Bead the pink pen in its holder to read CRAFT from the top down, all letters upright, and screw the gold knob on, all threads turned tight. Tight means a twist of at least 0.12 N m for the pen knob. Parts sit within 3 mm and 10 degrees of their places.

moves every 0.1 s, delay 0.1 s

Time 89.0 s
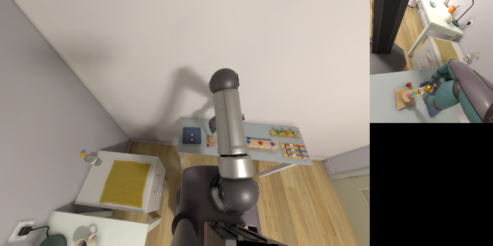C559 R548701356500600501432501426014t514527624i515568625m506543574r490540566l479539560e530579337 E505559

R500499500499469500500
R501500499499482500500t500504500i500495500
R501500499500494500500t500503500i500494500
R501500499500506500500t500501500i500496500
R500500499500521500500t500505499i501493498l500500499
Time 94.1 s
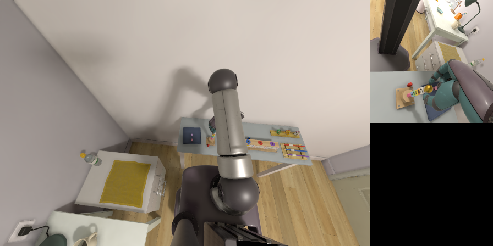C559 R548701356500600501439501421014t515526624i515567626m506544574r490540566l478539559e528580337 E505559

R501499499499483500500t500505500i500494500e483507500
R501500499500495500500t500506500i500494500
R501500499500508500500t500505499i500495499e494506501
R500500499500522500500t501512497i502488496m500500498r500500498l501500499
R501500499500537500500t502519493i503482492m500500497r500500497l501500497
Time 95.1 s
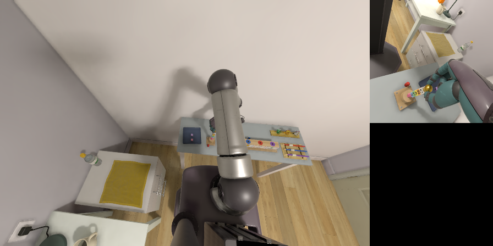C559 R548701356501600500416501445005t514532624i518560626m506544570r490540562l479540556e530580337 E505559

R501499499500571501500t505519494m500500497r500500497l500500498
R501499499500571500500
R501499499500571500500m500500497r500501498l500501498
R501499498500570500500
R501499498500570500500t505520493m500501497r499501499l500501499
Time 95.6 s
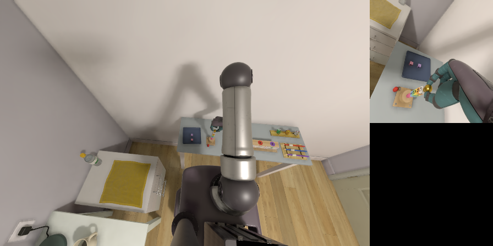C559 R547701357500600500412500547005t514532624i518560626m506544566r491540558l479540553e537571334 E505559

R501499497500569500500
R501499497500568500500e465492493
R501499497500567500500t506520493i501481492r500501499l500501499
R501499497501567499500
R501499498501567499500
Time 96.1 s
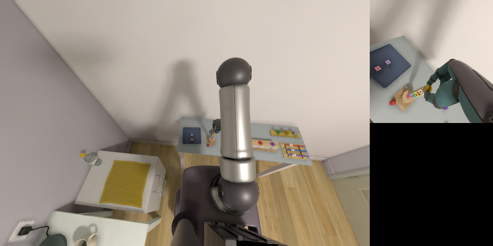C559 R548701357500600500487500599006t514532624i518560626m506545563r490541557l478541552e530565330 E505559

R500499498501563499500t506520493r500502499
R499499498501545500500
hold
hold
R500499500
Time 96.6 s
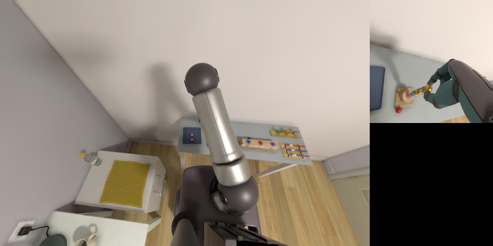C559 R549701356500600500555500584006t515532624i517560625m506545563r490543556l478542551e508566325 E505559

hold
hold
Rt504514495i501487495
R501499499500497500500t501504499i500496499
R501499499500486500500t500499500i500501500e516498506
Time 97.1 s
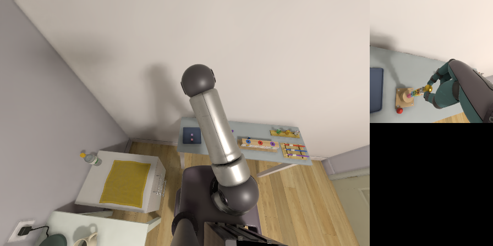C559 R548701356500600500559500581006t515532624i516560625m506545563r490543556l478542551e506567324 E505559

R501499499500473500500t501497500i501503500
R501499499500457500500t501495500i500505500m500500501
R500500499500445500500t501495500i500506500m500500502r500499502l500499501
R500499499500438501500t500498500i499504500m500498507r500498506l501498505
R499499499500435501500i499501500m500498508r500498504l500498504
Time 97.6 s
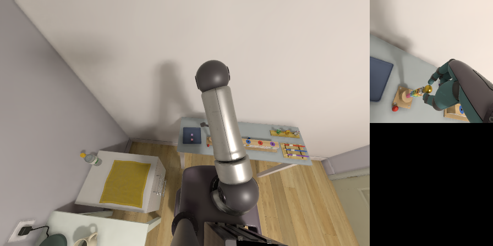C559 R549701357502600500523500597014t515526624i516566626m506545564r490543556l478542551e519566329 E505559

R500498498500433501500m500499507r500498506l501499506
R500499497500432501500m500501504r500499505
R502499497500431501500m500500502l501500504e533510505
R503500496500428501500m500501502r500500502
R503500496499426500500
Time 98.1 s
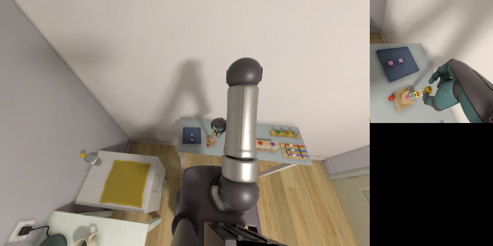C559 R547701357501600501438500578015t515526624i515567626m506543573r490540565l479539559e541566331 E505559

R503500496499425499500r500500501
R503500496498425499500
R503500497498424499500
R502500498498424499500
R502500499499425499500
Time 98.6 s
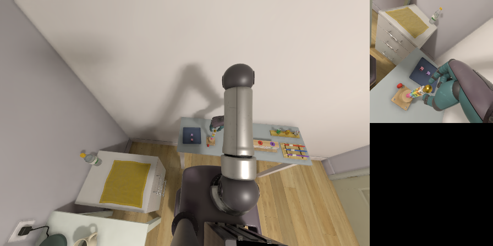C559 R547701356500600501401500488015t515526624i515567626m506544574r490540566l479539560e538574335 E505559

R502499499499429500500
R501499499499440500500
R501499499499453500500t500505500i500494500
R501499500499468500500
Rt500505500i500494500e482508500
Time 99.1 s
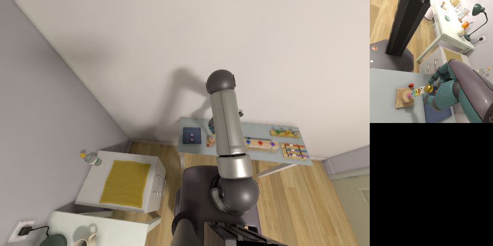C559 R548701356500600500448500414013t515527624i515566626m506544574r490540566l479539560e526581338 E505559

R501500499500494499500t500504500i500494500
R500500499500507499500t500507498i501490497m500500499r500500499l500500499
R500500499500521500500t502519494i504480492m500500497r500500497l500500497
R501500499501535500500t504529488i506472486
R501500499501549500500t504530487i505472486m500500497r500500497l501500497
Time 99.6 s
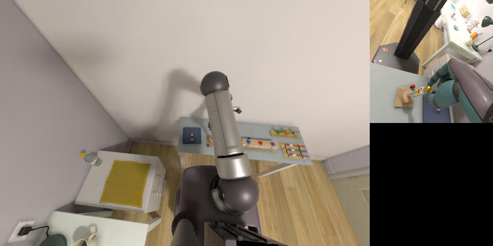C559 R548701356501600500454500411006t515530624i516559626m506544573r490540565l479539559e523582338 E505559

R501500499501558500500t505531487i505471486m500500497r500500497
R501500499500564501500m500500497r500500497l501501498e535483496
R501499499501567501500t508530487m500500497r500500497l500500498
R501499500501567501500m500500497r500500497l500500498
R501499500501567501500
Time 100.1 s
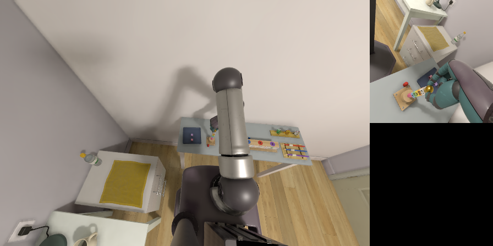C559 R548701356501600500406501467005t511532624i516559625m507544568r490540560l479540555e534578337 E505559

R501499500500567501500t510530488m500500497r500501498l500501498
R501499499500568501500
R502499499500568500500t512530487m500500497l500501498
R502499499501567500500i505472486m500501498r499501499e499483489
R502499498501563500500
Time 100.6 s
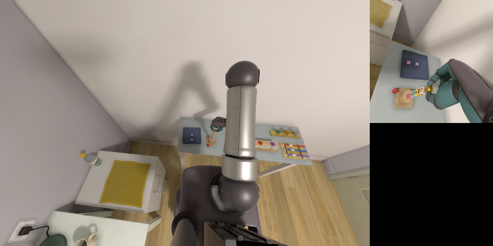C559 R547701357500600500417500556005t510532624i517559625m507544564r491541557l479541552e541569333 E505559

R502499498500559500500
R503499498500555500500t514531487r500501499l500501500
R503499498500551500500e462498498
R503499498501548500500t519531487i505474487r500502499
R502499498501544499500
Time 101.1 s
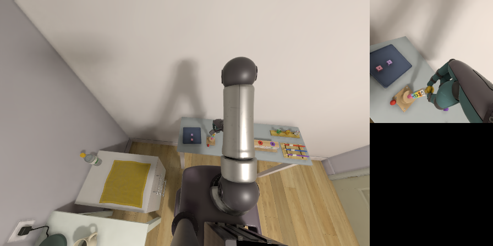C559 R548701357500600500482500598004t506532623i516558625m507545563r490542556l478542551e534565330 E505559

R502499498501541499500
R502499498500537499500t521531486
R502499498500534500500
R502499498500531500500
R502499498501527500500t522532486i504474488
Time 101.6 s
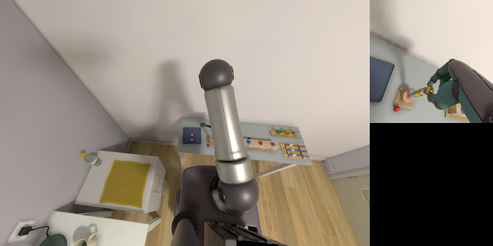C559 R548701356500600500535500594004t506533623i517558625m507545563r490543556l478542551e518565328 E505559

R501499498501521500500
R501499498500514500500
Rt523531486i503473487
hold
hold
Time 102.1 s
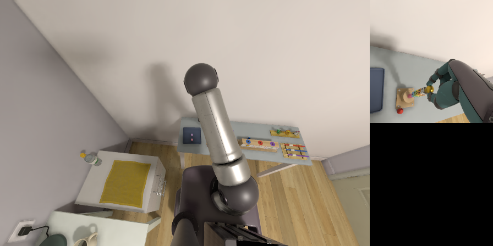C559 R548701356500600500558500581003t506533623i518558625m507545563r490543556l478542551e508566325 E505559

hold
R502499499500499500500t519527489i502476489
R502499499500497500500t509511497i500490496
R502499498500495500500t500499500i500501500
R502498498500494500500t500497500i500503500
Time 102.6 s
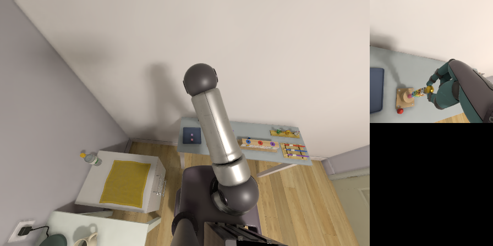C559 R548701356500600500558500581003t506533623i518558625m507545563r490543556l478542551e508566325 E505559

R502494498500494500500t501496500i500505500
R501489499500493500500t505489501i499512500m500499504r500498503l501498502
R501479499500489500500t507491501i498512500m500499506r500499503l500499503
R500470499500485500500t506495501i497507500m500500506r500498506l501498505
R501463499501483500500t504499501m500500506r500499504l500499504
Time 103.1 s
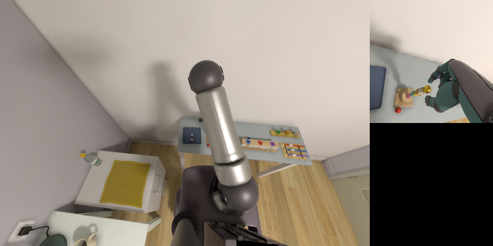C559 R548698356500600500550500586019t510523624i517570626m507544567r490542558l478541553e512563324 E505559

R501462499501482500500i499499500m500499505
R501468499500485500500t502500500r500500502l500500502
R501476499500489500500r500500502
R501485499m500500501r500500502l500500502
R501492499500497500500r500500502
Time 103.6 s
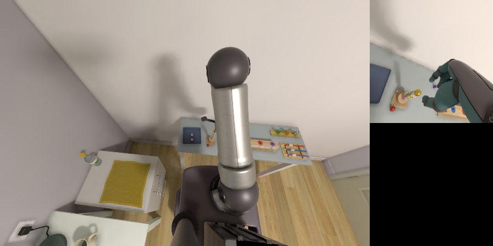C559 R548685357501600500531500595021t514522624i515572626m507543573r490541563l478540558e522550316 E505559

Rl501500501
hold
Rr500499501
hold
hold
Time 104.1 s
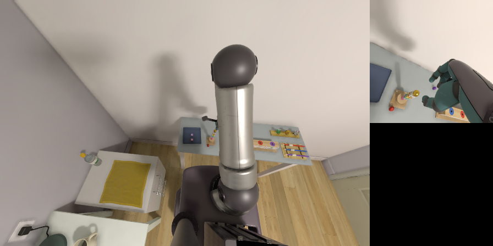C559 R548684356501600500528500596021t515522624i515572626m507543574r490541565l479540559e523548314 E505559

hold
hold
hold
hold
hold
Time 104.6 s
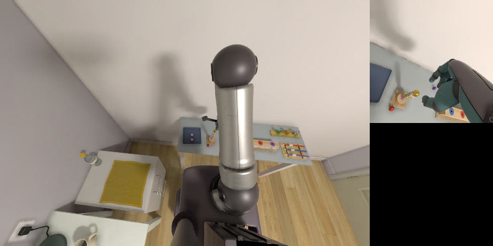C559 R548684356501600500528500596021t515522624i515572626m507543574r490540566l479540559e523548314 E505559

hold
hold
hold
hold
hold
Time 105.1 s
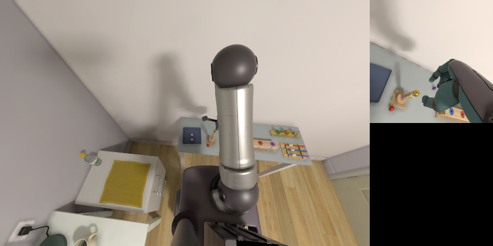C559 R548684356501600500528500596021t515522624i515572626m507543574r490540566l479540559e523548314 E505559

done
